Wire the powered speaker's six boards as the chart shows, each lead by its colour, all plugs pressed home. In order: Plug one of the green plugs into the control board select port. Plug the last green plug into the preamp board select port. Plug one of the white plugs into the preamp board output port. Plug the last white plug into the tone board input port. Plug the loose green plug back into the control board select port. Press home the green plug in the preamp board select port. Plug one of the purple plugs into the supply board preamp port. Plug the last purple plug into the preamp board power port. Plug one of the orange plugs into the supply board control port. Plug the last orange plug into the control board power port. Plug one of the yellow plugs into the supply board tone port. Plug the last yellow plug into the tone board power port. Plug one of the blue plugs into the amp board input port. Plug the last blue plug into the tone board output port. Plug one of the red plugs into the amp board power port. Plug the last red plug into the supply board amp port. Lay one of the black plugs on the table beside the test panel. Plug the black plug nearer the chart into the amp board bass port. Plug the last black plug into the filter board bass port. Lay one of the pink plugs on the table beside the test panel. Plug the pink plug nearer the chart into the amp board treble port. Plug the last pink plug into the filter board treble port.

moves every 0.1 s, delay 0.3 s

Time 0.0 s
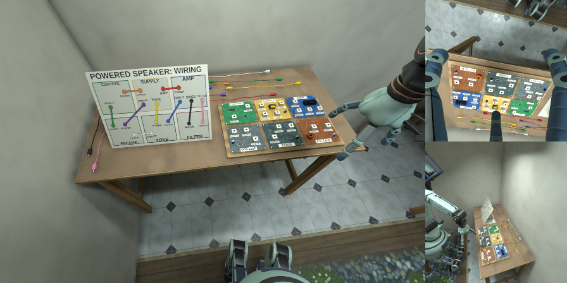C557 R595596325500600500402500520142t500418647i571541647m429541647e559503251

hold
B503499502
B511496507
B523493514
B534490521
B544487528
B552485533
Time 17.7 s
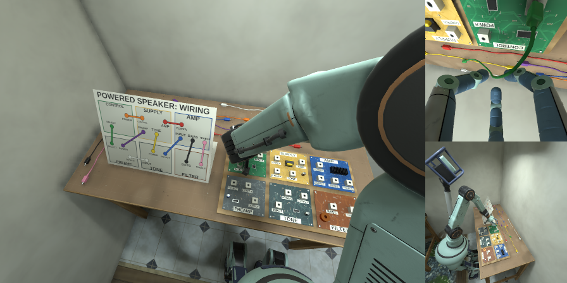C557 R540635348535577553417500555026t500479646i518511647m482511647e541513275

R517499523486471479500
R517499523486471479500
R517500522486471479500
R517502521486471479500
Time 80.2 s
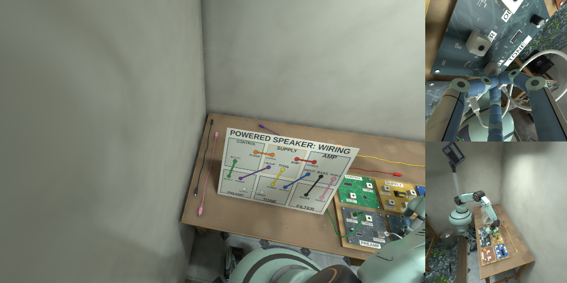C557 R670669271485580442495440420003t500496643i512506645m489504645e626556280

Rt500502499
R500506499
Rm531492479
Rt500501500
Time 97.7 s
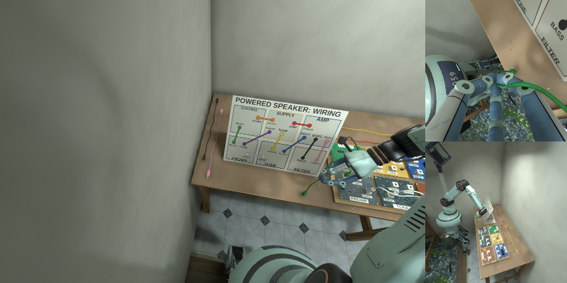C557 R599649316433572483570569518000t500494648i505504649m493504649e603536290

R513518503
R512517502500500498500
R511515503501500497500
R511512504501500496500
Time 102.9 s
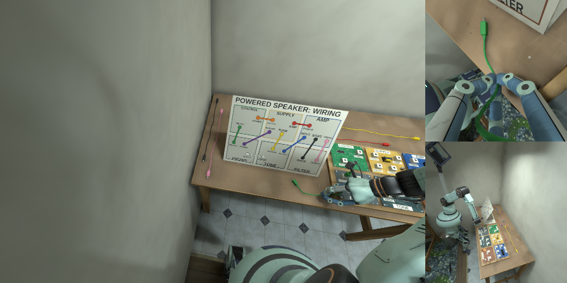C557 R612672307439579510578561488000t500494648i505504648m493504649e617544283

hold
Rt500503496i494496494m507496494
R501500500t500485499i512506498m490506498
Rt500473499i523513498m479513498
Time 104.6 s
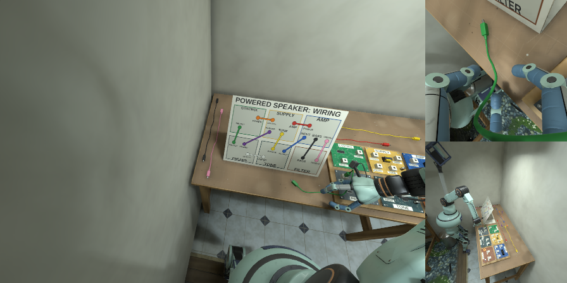C557 R614668307439579510578561488053t500465647i531517647m470517646e616540280

R501464500
R498468500
R498481500
R499494500500500501500
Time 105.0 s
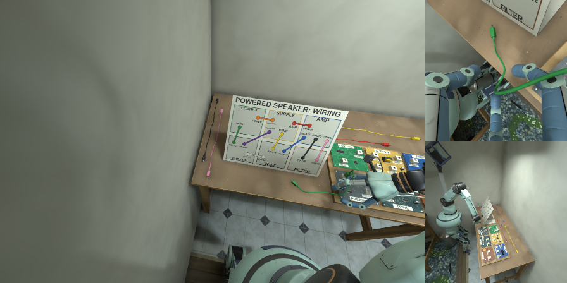C557 R617653306440579510578561488053t500465647i530517647m470517646e610531276

hold
R501500500
hold
Rt500505500i495497500m504498501
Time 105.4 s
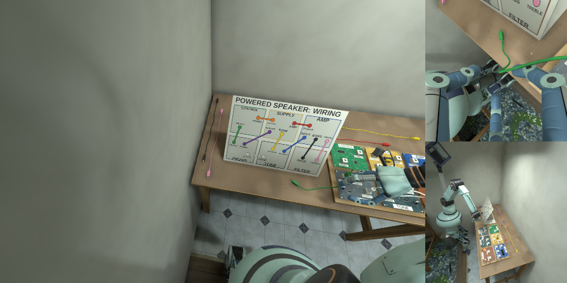C557 R617646306439579510578562488053t500465647i530517647m470517646e608528274

R503500498t500512500i489494500m510494501
R507500496t500512500i489494500m510494500
R511500495t500503499i495498498m504498498
R513499494t500506497i491495496m509495496
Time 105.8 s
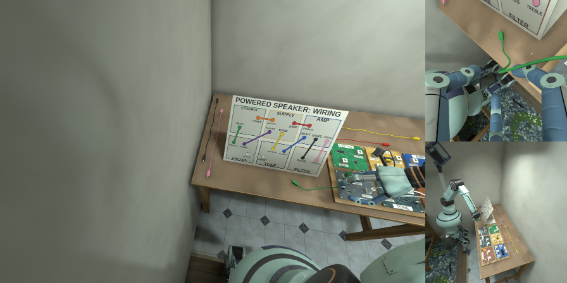C557 R617646306439579510578562488049t500468647i528516647m471516647e608528274

R510493493t500502499i497498499m503498499
R506486494t500506499i494496499m506497499
R502479495t500506499i493496498m507496498
R499475496500502500500t500507498i492495497m508495497
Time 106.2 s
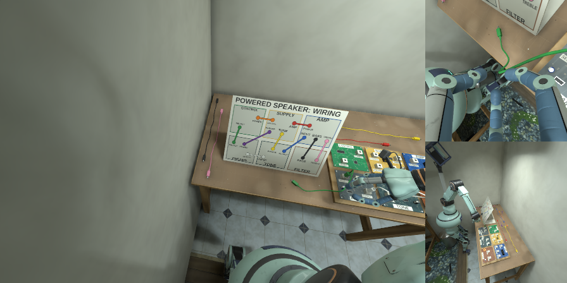C557 R621645304439579510578562488027t500478645i518510645m481511645e610529272

R489478500499511499500t500497502i504503502m497502502
R478485505499522497500i507504503
R469493508500527498500
R466500510501528500500m497502501
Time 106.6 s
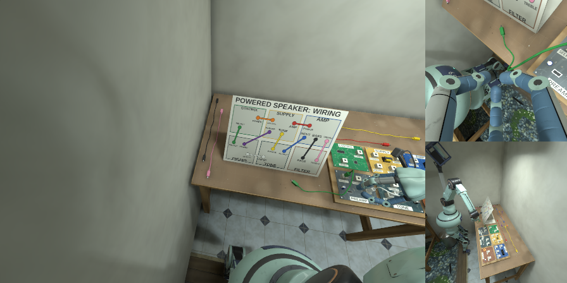C557 R622636302440579512577561485011t500485644i511506643m489506643e604522268

R466510514502527501500
R467519516502524502500
R469524515502521503500
R472526514503518504500
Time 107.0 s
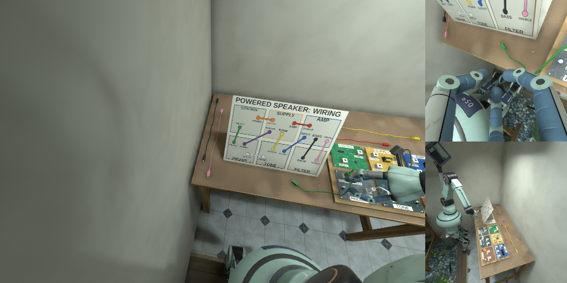C557 R609634307451580534566560455025t500479647i518510646m482511646e593513264

R482529509502511502500
R492532504
R498533502
R500533502
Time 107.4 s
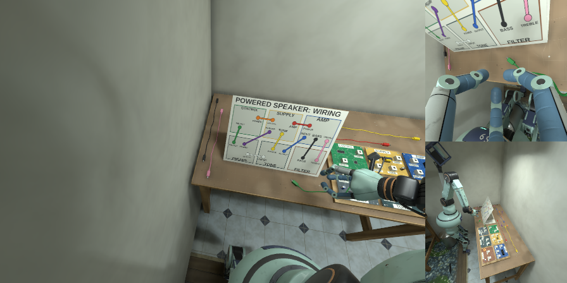C557 R596645313460577550548564440026t500479647i518510646m482511646e595516269

R499534501
R499534501
R499530502
R498524501
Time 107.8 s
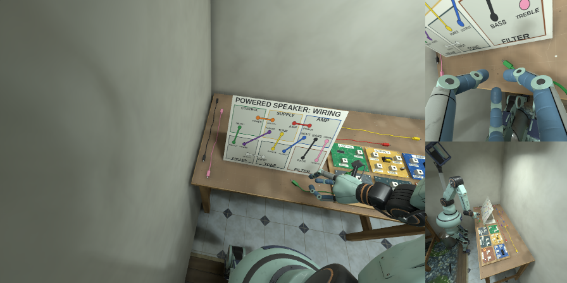C557 R595660314460577550547564440026t500479647i518510646m482511646e605528277

R499514500
R500505500
hold
hold
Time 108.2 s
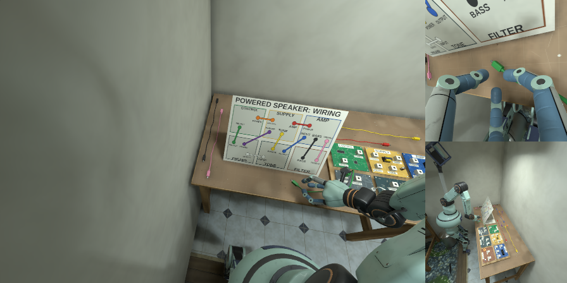C557 R594671315460577550547564440026t500479647i518510646m482511646e611537282

R495504510500497500500
R490509519500494500500
R490512517500495500500
R493513510500497500500
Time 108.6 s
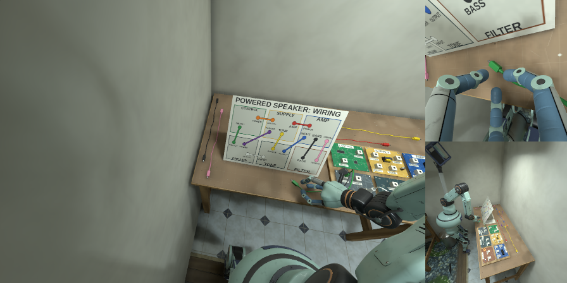C557 R594672315460577550548564440026t500479647i518510646m482511646e611538284

R496511505
R497509502
hold
hold
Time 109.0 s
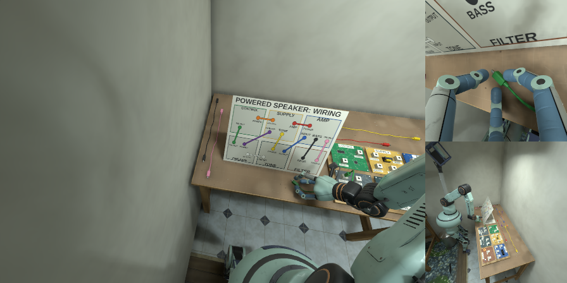C557 R590677321457577547552564443026t500479647i518510646m482511646e610543290

hold
R499501500t500505500i497499501m503499501
R499502499
Rt500505500i496499501m503499501
R499502500t500505500i495499500m504499500
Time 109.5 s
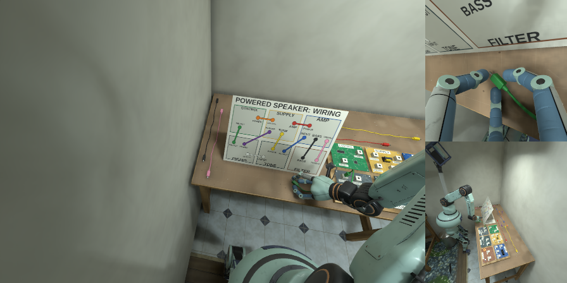C557 R590679322457577548551564443025t500479647i518510646m482510646e610544291

R499502500t500505500i495499500m504499500
R499502500t500505500i495499500m504499500
Rt500505500i500502500m500502500
Rt500501499i497501499m502501499
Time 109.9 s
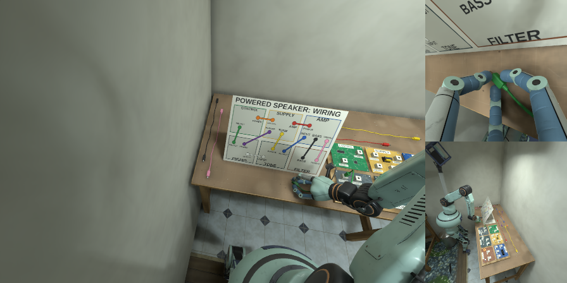C557 R590679321457577548552564443013t500486647i514506647m486507646e610545291

Rt500504497i493498496m506498497
Rt500506496i489496495m510496496
Rm509496496
Rt500505498
Rm509497496
